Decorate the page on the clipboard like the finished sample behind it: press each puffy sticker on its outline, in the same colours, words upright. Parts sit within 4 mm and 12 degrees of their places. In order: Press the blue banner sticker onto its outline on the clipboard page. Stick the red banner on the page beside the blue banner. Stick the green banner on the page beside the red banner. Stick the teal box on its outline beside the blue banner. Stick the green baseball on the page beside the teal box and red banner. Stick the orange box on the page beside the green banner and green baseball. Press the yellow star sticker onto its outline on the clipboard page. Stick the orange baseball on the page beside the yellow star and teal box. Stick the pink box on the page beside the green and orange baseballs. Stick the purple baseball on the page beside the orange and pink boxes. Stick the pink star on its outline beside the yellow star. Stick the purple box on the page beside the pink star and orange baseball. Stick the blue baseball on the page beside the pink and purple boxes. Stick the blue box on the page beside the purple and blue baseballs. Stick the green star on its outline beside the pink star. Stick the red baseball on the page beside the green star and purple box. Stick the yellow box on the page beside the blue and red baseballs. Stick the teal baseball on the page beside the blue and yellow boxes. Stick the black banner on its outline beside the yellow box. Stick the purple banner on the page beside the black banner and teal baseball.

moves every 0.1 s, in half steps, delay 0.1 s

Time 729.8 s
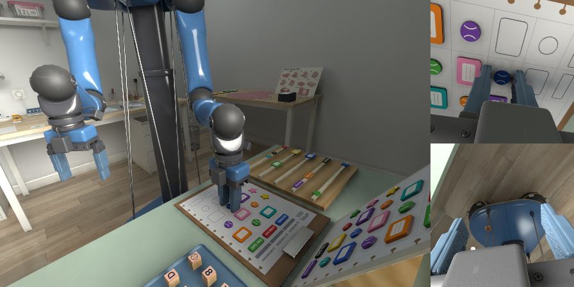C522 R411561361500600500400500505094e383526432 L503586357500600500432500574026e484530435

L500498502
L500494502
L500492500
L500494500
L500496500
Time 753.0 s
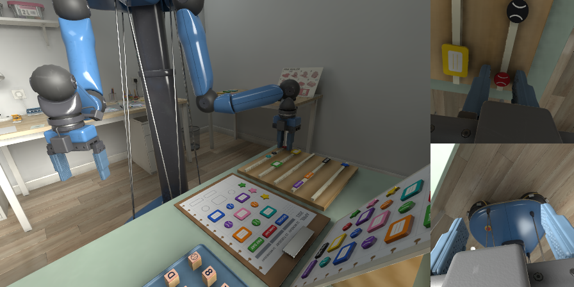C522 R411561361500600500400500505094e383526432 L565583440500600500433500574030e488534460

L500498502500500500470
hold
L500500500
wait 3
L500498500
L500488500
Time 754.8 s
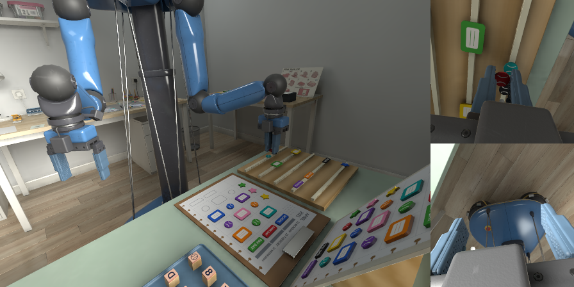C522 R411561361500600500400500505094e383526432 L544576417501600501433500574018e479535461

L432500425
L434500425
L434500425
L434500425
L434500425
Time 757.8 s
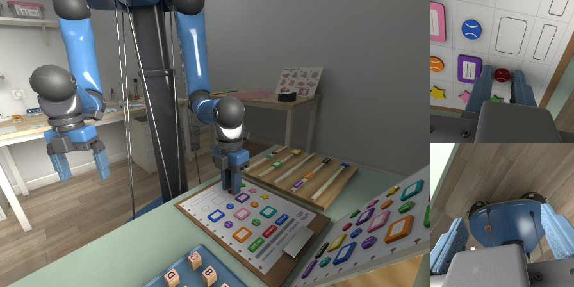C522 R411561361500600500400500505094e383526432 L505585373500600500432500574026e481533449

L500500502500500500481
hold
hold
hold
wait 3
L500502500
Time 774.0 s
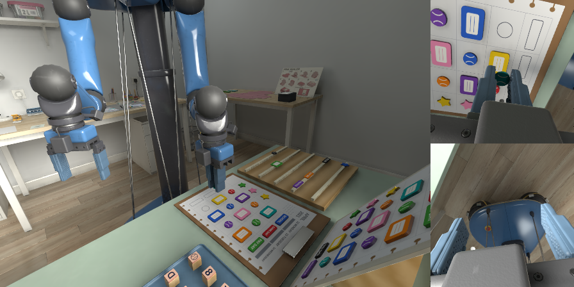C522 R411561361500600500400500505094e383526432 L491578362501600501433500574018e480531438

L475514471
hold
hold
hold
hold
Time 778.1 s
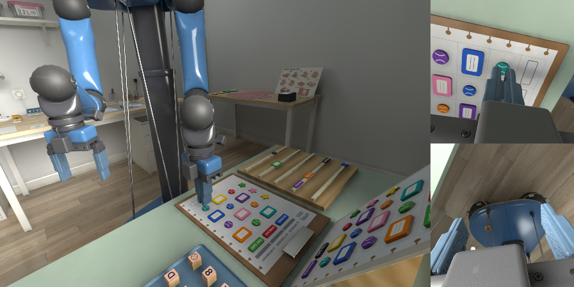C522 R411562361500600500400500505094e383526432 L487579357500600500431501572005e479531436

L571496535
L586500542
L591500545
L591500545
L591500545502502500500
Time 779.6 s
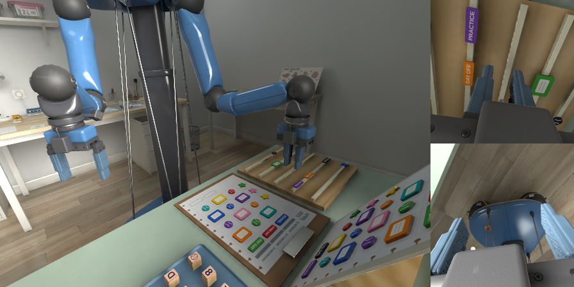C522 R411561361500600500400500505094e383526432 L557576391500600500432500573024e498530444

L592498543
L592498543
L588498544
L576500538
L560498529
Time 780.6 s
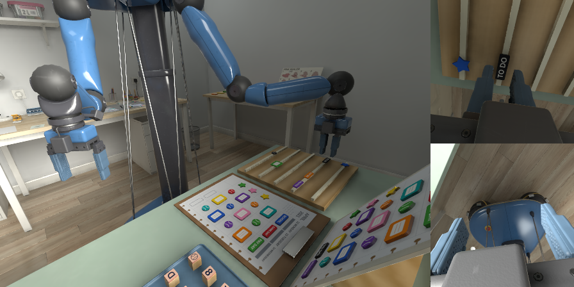C522 R411561361500600500400500505094e383526432 L590576407500600500432500573024e519522442

L500516500
L500532500
L500532500500502500500
L500522500
L498512500
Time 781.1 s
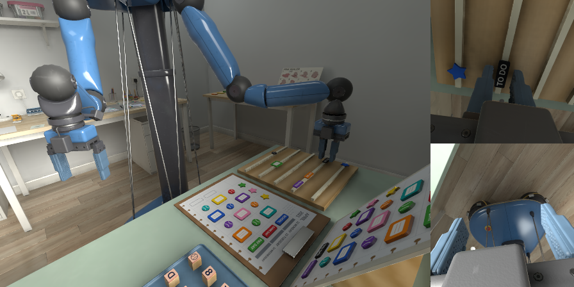C522 R411561361500600500400500505094e383526432 L590582407500600500433500574024e519522442

hold
hold
L500498500500500500476
hold
hold
hold
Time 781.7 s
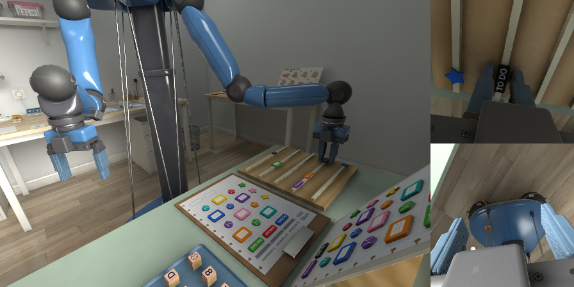C522 R411561361500600500400500505094e383526432 L590583407500600500433500574024e519522442

hold
hold
hold
L500488500
L496476499
L479472494
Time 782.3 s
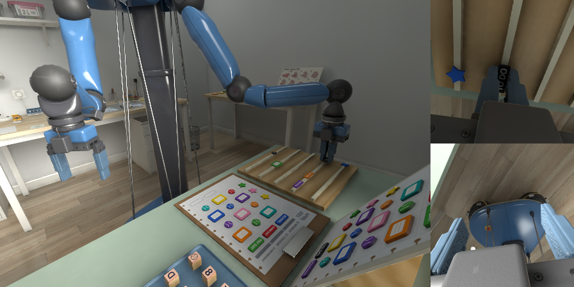C522 R411561361500600500400500505094e383526432 L590581407500600500433500574013e518522442

L454472486
L427480475
L408490469
L399498465
L399500465
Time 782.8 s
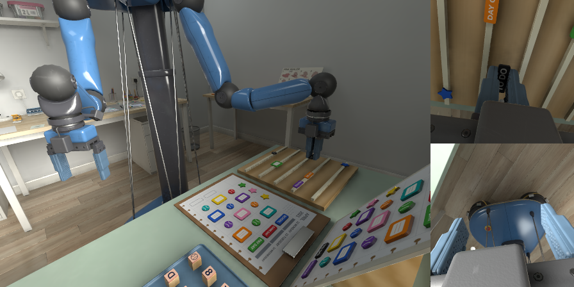C522 R411561361500600500400500505094e383526432 L572576401501600500433500574013e508527444

L400500466
L400500466
L400502466
L400502466
L400500466
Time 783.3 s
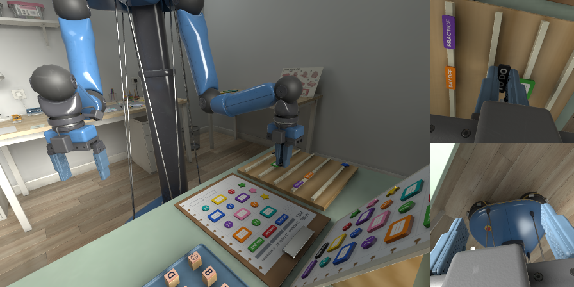C522 R411561361500600500400500505094e383526432 L542576390501600501433500574013e489533449

L400500466
L400500466
L400500466
L399500465
L400500466
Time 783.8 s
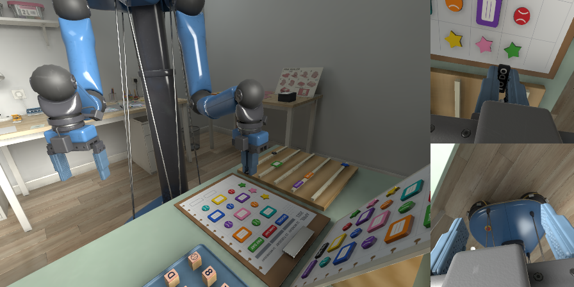C522 R411561361500600500400500505094e383526432 L517576382501600501433500574013e483534452

L400506466
L402512466
L418518471
L437520476
L466514486
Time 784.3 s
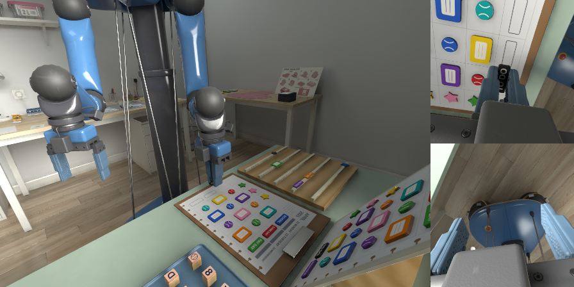C522 R411561361500600500400500505094e383526432 L492579374501600501433500574013e479534451

hold
L500500500
hold
hold
hold
L500518498500498500500
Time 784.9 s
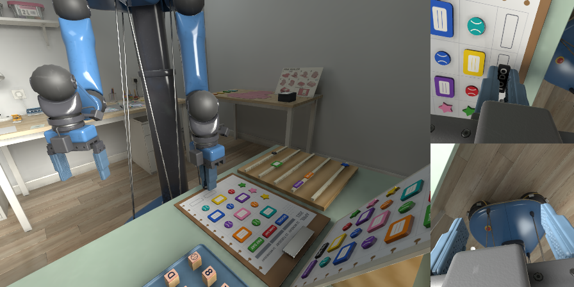C522 R411561361500600500400500505094e383526432 L489580372500600500433500574013e478534451

L500534498
L500528500
L500514500498500500510
L500506500498500500508
hold
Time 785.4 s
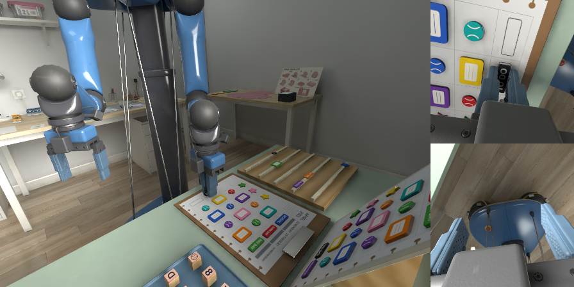C522 R411561361500600500400500505094e383526432 L489586372500600500432500573013e478534451

hold
L500498500
L500494500
L500492500
L500494502
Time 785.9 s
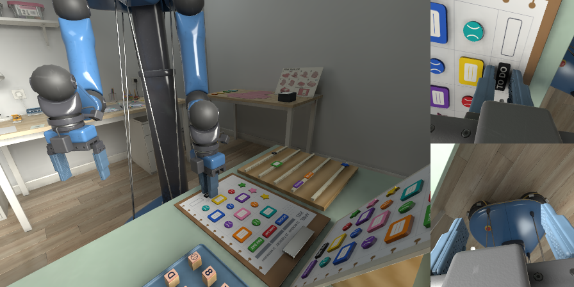C522 R411561361500600500400500505094e383526432 L489586372500600500432500573021e478534451

L500496502
hold
hold
L500500500500500500486
hold
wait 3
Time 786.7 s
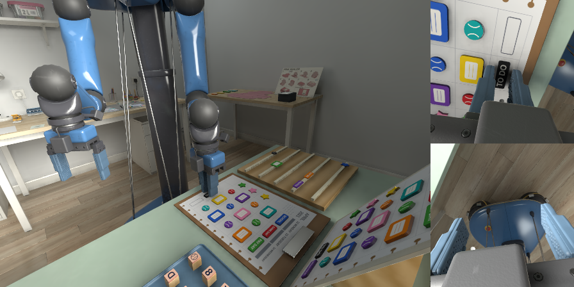C522 R411561361500600500400500505094e383526432 L489585372500600500432500573021e478534451

hold
hold
L500502500
hold
L500502500
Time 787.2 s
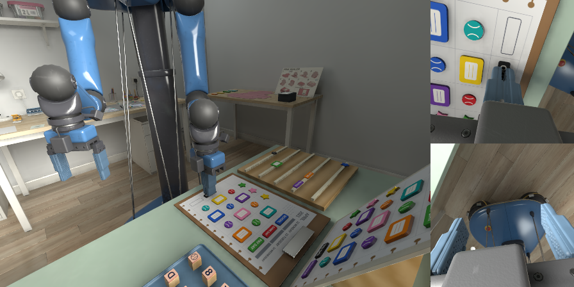C522 R411561361500600500400500505094e383526432 L489585372500600500432500573003e478534451

L500502500
L500502500
L500502500
L500504500
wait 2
L500468502
L506436501500500500520
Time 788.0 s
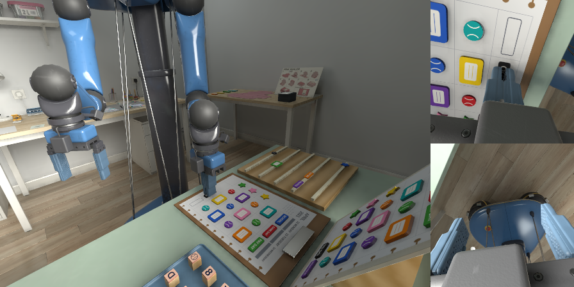C522 R411561361500600500400500505094e383526432 L489586372500600500432500573004e478534451

L529448499
L557478502
L583496501
L602500500
L610500499
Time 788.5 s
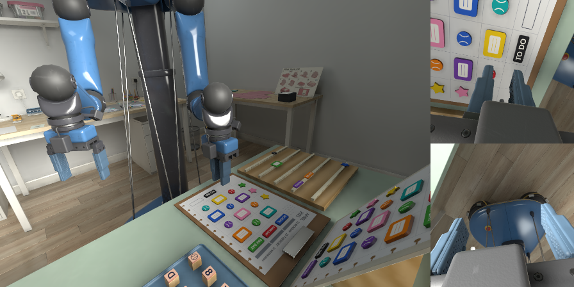C522 R411561361500600500400500505094e383526432 L500576372500600500432500573024e481533448

L609498501
L609498501
L609500501
L611500502
L608498499
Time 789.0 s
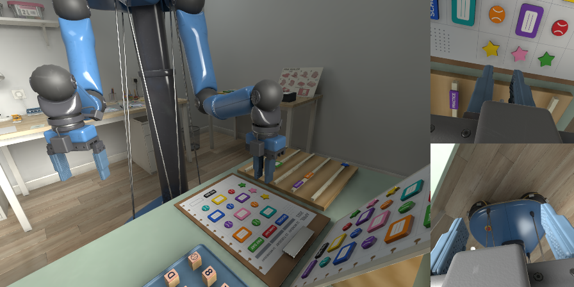C522 R411561361500600500400500505094e383526432 L534576373500600500432500573024e493530439

L593498501
L573500501
L540500501
L512498500
hold
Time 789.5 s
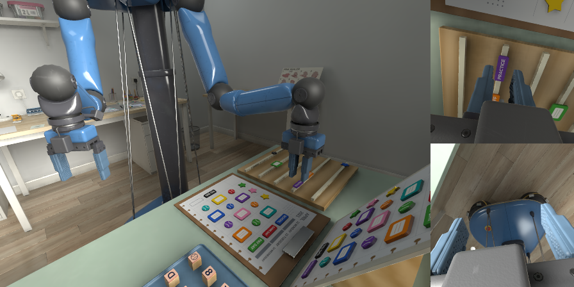C522 R411561361500600500400500505094e383526432 L553576373500600500432500573024e502526434

hold
L498516500
L500532500500502500500
L500532500
L500524500
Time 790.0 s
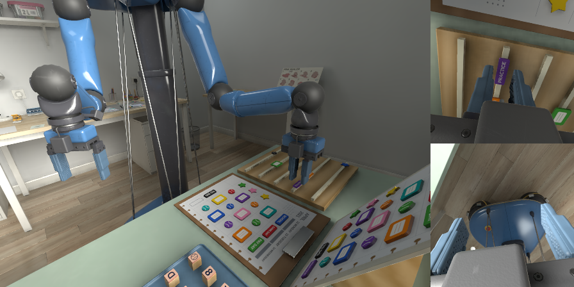C522 R411561361500600500400500505094e383526432 L553580373500600500433500574024e501526434

hold
hold
L500500500500500500476
hold
hold
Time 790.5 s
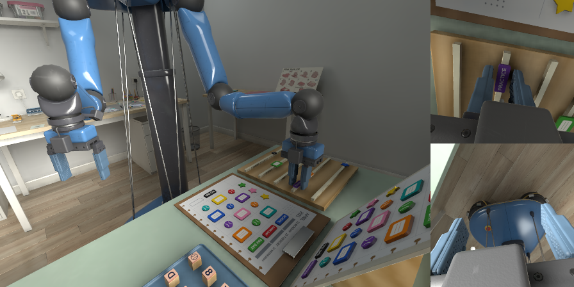C522 R411561361500600500400500505094e383526432 L553583373500600500433500574024e501526434

hold
hold
L500498500
L500496500
L500488500
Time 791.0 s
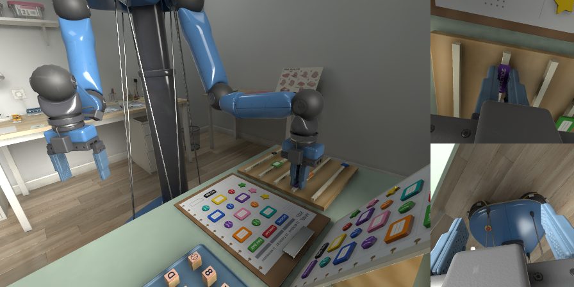C522 R411561361500600500400500505094e383526432 L553583373500600500433500574013e501526434

L496478501
L476470498
L448470495
L420482492
L401492488
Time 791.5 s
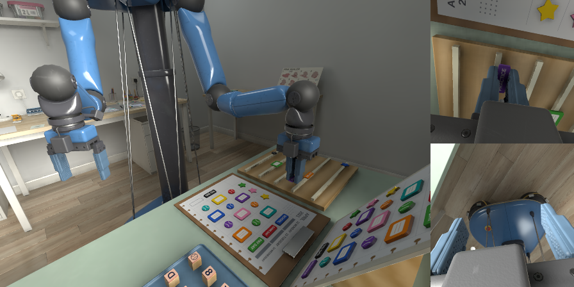C522 R411561361500600500400500505094e383526432 L547577372500600500433500574013e498528435

L393498487
L393500487
L395500487
L393500487
L393500487
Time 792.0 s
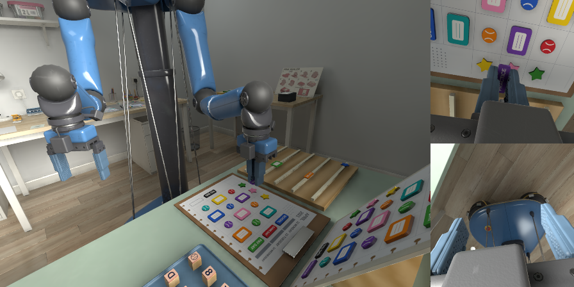C522 R411561361500600500400500505094e383526432 L519576369501600500433501574013e487531441

L393502487
L393504487
L397510487
L412518490
L432522492
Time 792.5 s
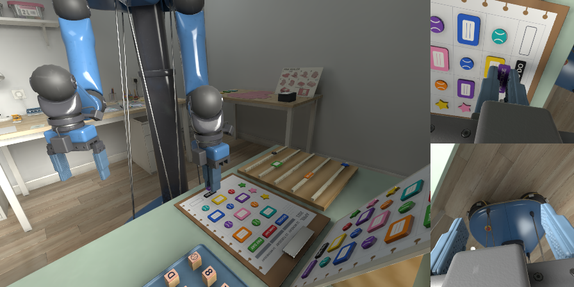C522 R411561361500600500400500505094e383526432 L487578365501600500433500574013e478532443

L462516495500498502500
hold
hold
hold
L500498500
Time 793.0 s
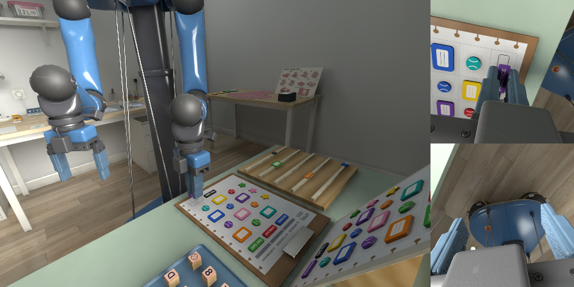C522 R411561361500600500400500505094e383526432 L480581364500600500432500573013e477532443

hold
hold
L500498500
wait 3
L500518500
L500534500
L500530500
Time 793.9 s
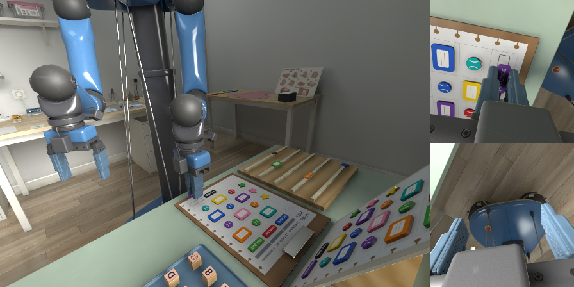C522 R411561361500600500400500505094e383526432 L480583364500600500432500573013e477533443

L500514500500500500510
L500504500500500500508
hold
hold
hold
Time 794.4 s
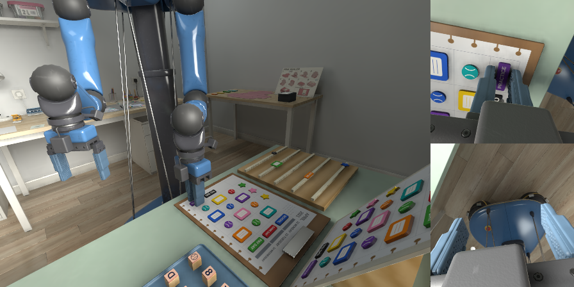C522 R411561361500600500400500505094e383526432 L480586364500600500432500573021e477533443

L500496500
L500492500
L500492500
hold
hold
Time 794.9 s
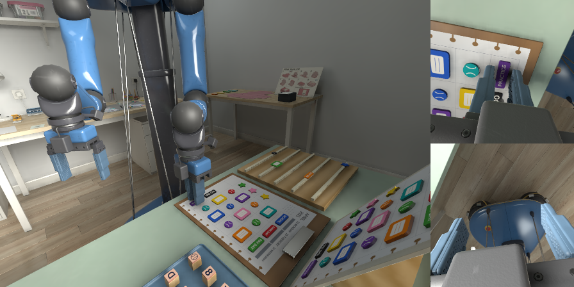C522 R411561361500600500400500505094e383526432 L480585364500600500432500573021e477532443

L500500500500500500486
hold
hold
hold
hold
hold
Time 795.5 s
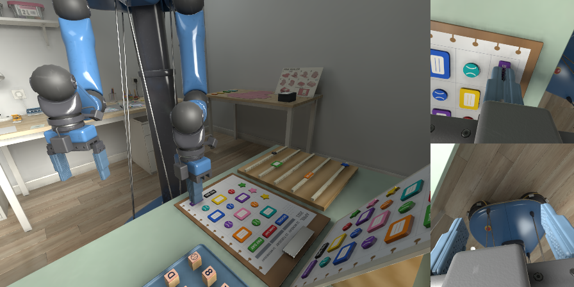C522 R411561361500600500400500505094e383526432 L480585364500600500432500573003e477532443

hold
L500500502
L500502502
L500504500
hold
L500502500
L500502500
hold
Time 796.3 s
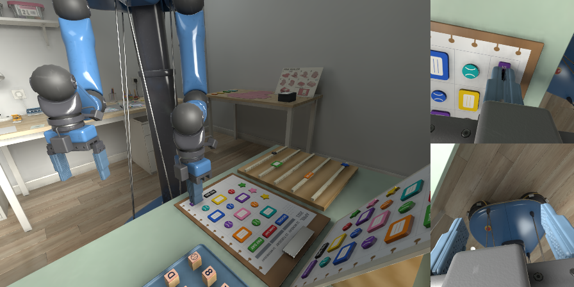C522 R411561361500600500400500505094e383526432 L480586364500600500432500573003e477533444

L500502500
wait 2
L500466500
L504432503500498500540
L515428519494486499540
L530442536490474498540
L541452552488468498540
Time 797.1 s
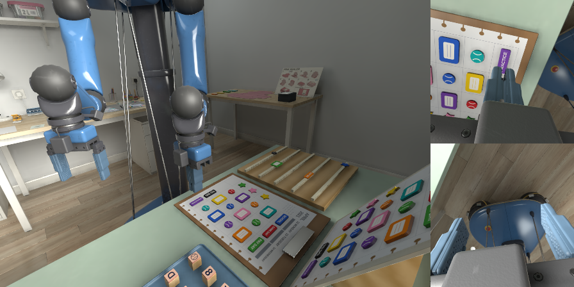C522 R411562361500600500400500505094e383526432 L482573366500600497427502568003e478533447

L550458560488468498540
L557462567488468498540
L560464572486466498540
L563466576488468498540
L562470574488470498533
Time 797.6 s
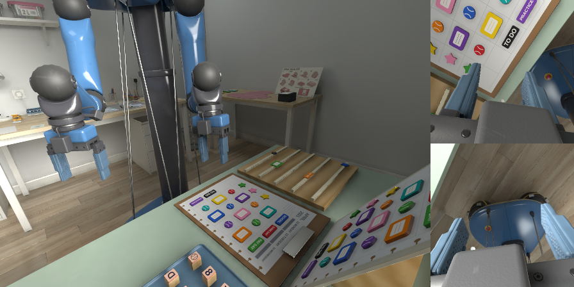C522 R411561361500600500400500505094e383526432 L497562384505599485410511542068e476535466

L538482548492482499500
L513494517498494500500
hold
hold
hold
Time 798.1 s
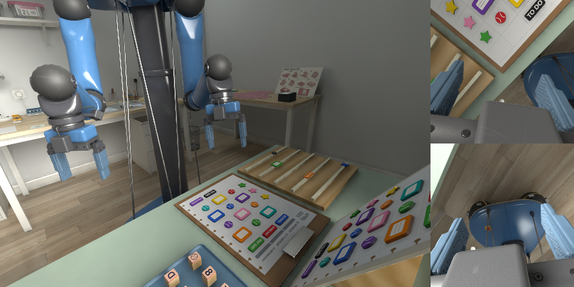C522 R411561361500600500400500505094e383526432 L504559392507598481406513531094e474534471

hold
L500502502
L500502500
hold
hold
